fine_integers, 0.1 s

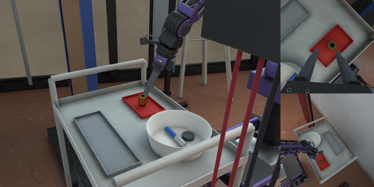R 546 -159 873, 25 -24 -94, -75 -66 -3, 50. Camera 971 521 1273, -44 -77 -47, -87 49 1
54579,-15866,87326,27138,-12311,5066,4974

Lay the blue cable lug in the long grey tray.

54678,-11862,88425,25980,-14404,5047,4974
